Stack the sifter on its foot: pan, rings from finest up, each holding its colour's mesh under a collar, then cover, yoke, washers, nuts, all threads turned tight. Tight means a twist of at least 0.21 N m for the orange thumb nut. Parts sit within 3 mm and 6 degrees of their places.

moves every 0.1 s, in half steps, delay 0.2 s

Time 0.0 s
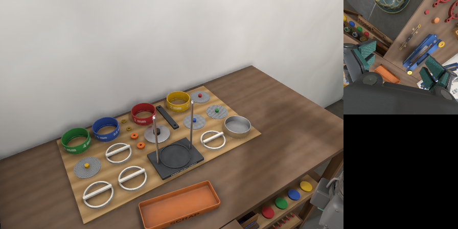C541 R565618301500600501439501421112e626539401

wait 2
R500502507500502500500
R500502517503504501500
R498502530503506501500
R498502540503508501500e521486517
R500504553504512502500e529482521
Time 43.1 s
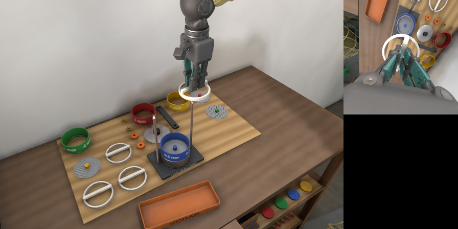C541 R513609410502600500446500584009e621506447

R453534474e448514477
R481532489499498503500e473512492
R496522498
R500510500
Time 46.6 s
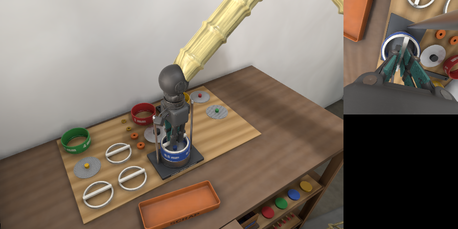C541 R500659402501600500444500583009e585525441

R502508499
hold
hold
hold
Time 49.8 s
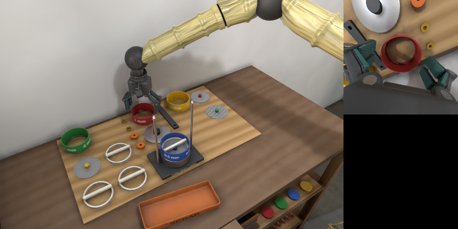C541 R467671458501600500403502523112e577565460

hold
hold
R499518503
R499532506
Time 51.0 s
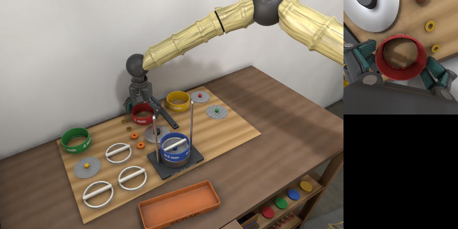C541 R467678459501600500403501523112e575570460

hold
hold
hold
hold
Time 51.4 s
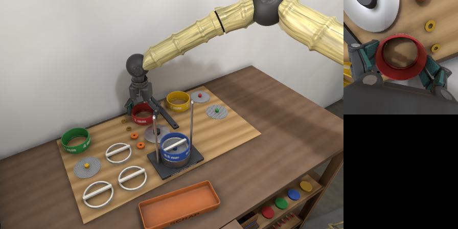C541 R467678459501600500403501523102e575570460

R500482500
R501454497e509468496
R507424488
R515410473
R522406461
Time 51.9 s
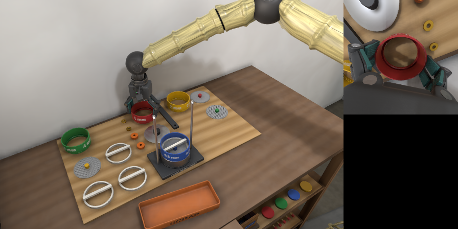C541 R467674459501600500403501524102e576567460

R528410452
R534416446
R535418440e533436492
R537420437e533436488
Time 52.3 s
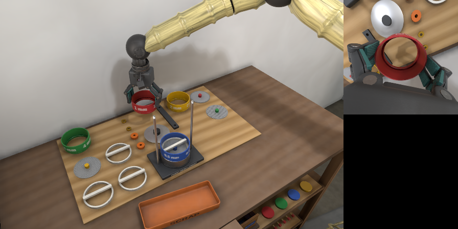C541 R471655451500600500403500523103e583553460

R537424434e533440488
R539428433e533444488
R541430432
R541434429
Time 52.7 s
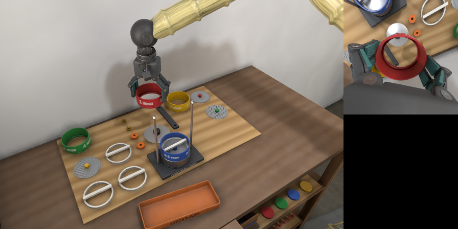C541 R479638438500600500403500523102e590539458

R542436426
R543438425
R546442421
R546454421e524456479
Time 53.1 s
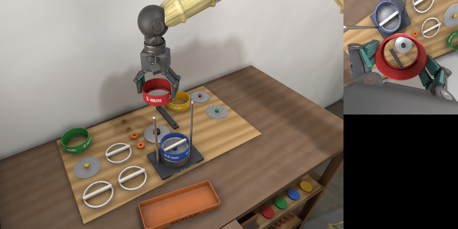C541 R488623423500600501403500523102e597528455

R543472425e519462478
R533494442
R518516469
R505524489
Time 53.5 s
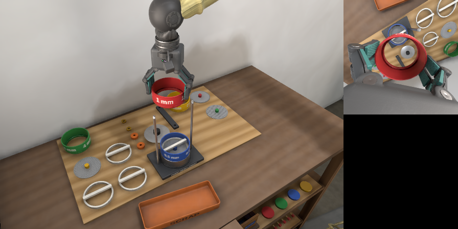C541 R497613407500600501403500524102e603519450

R501516497
R502504499
hold
hold
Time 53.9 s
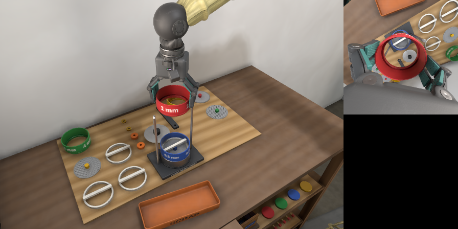C541 R499617403501600500403501523102e602519450

hold
R500534500
R500568500
R497594499
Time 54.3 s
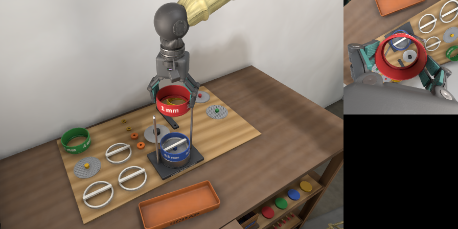C541 R500617403501600500403501523102e602519450

R499602498e466534503
R502606499e465534502
R502600499e465534502
R500584500e471530503
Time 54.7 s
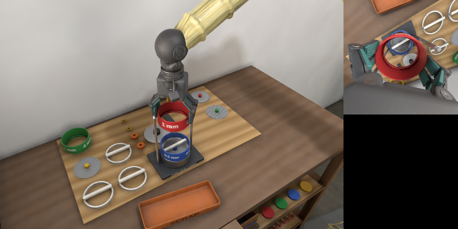C541 R500635403502600500403501523102e596525451

R500562500e477526501
R502538499e487516502
R502520499e493508500
R502508499
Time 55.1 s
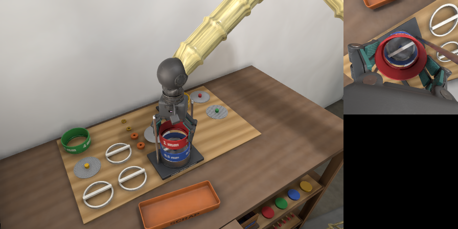C541 R500654403501600500403501523102e589532451

R502504499
hold
R499500498
R499500498
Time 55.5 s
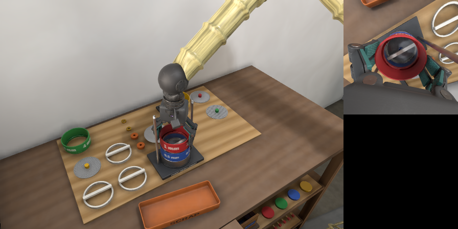C541 R500657403501600500403501523102e588533451

R500502500
R500506500
R499510498
hold
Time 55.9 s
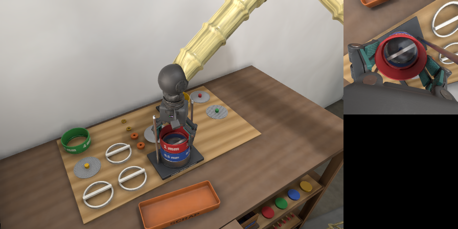C541 R500657403501600500403501523102e588533451

hold
hold
R500502500500500500510
hold
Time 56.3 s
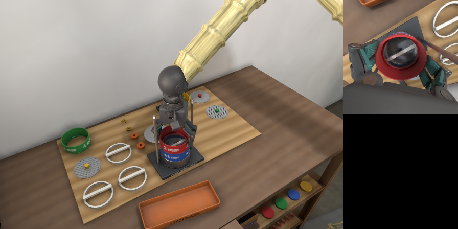C541 R500659402501600500403501523102e587534451

hold
hold
R502494499
R502468499
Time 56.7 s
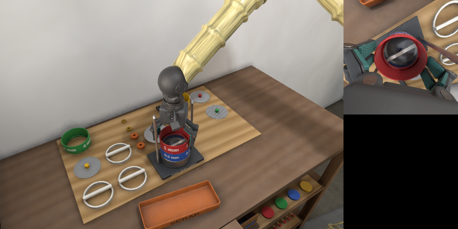C541 R500659402501600500403501523112e587534451

R500438500
R500412500
R500402500e535458495
R500396500e538456492
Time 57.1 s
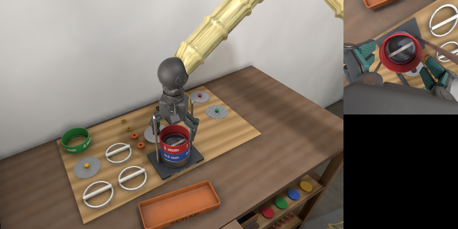C541 R500650402501600500403501523112e590532451

R502398506
R508412530500504500500
R517432558500504500492
R526462581501504497500
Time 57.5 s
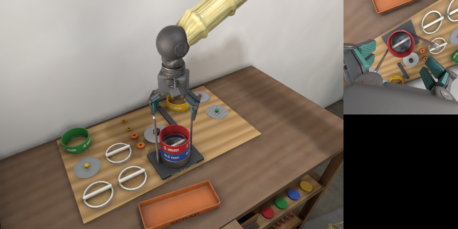C541 R500628404501600500403501524112e598523451

R529490594501504497482
R529510596500506500500e552514542
R532520597500506500485e550516541
R532526594e544522540
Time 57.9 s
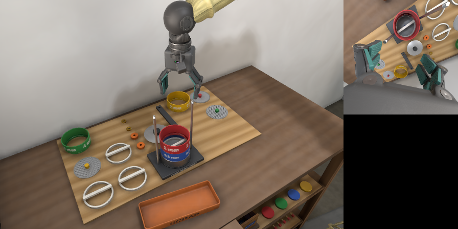C541 R506621422501600500404501527092e610522459

R531534592502504499485
R528538592502506499500
R529540589502506499486
R529542589
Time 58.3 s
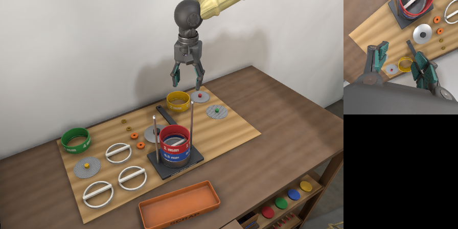C541 R513628442501600500405501531066e621527468

R529544589501504502487
R528548588501504502500
R528552585500504500493
R527554583502506499500e523530523
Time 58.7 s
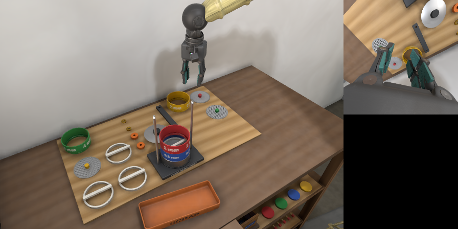C541 R519637462501600499406501534042e629535476

R527554583e519530521
R526558579503504501500
R524562575501504502500
R520562566500504500500
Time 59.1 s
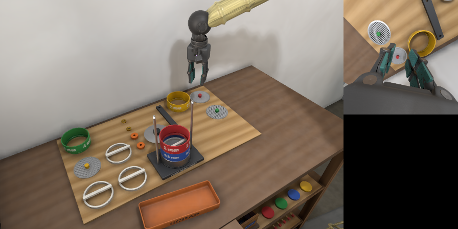C541 R525649480501600500407501537037e634543482

R517560554502504499500
R510548529
R505534511501502502500
R501518502
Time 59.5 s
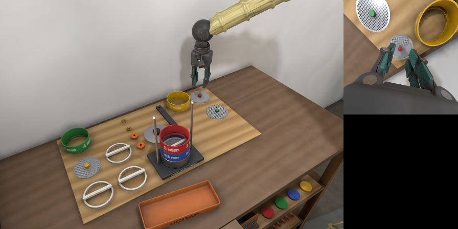C541 R529663494502600499408502540037e637551486

R500508500
hold
hold
R501498497
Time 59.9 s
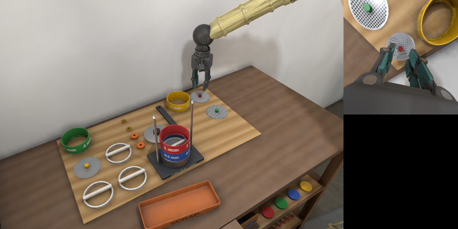C541 R530667495501600500408501540037e636554487

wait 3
R499498498
hold
hold
R501498497
hold
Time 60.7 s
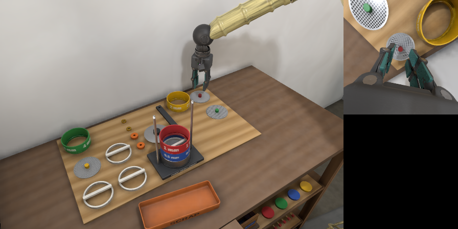C541 R530667494501600500408501540037e636554487

hold
R501520497
R501540497
R499550498
R499546498
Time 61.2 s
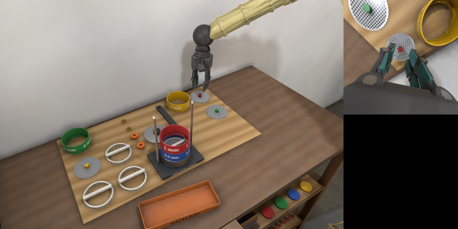C541 R530668494501600500408501540037e636554487

R501534497
R501518497
R500510500
R500506500
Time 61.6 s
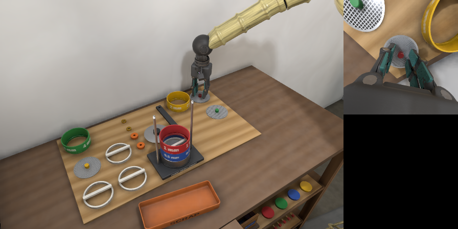C541 R530678494501600500408501540037e633558488

hold
hold
R501498497502500499464
hold
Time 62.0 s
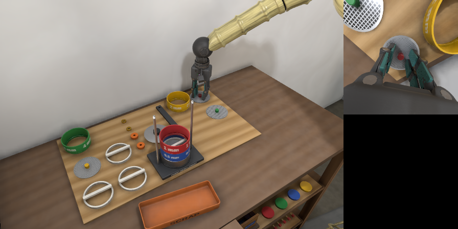C541 R530680494501600500408501540037e632559488

R499498498500500500500
hold
R500494500
R501466497
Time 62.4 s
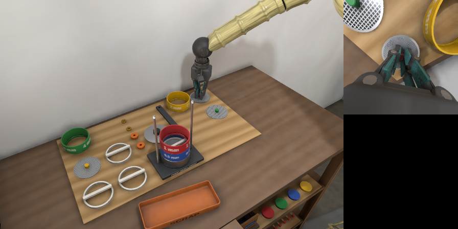C541 R530679494501600500408501540011e632559488

R497436492e513468491
R493412478e513456487
R489406462e510454483
R483408446e504452481
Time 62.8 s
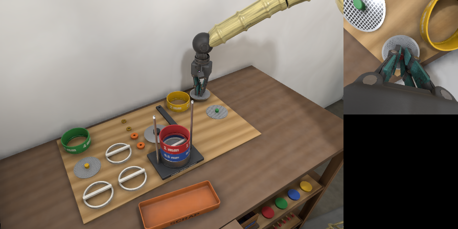C541 R529673493501600500408501540011e634555487

R480416434
R474420426
R474428421
R474432419
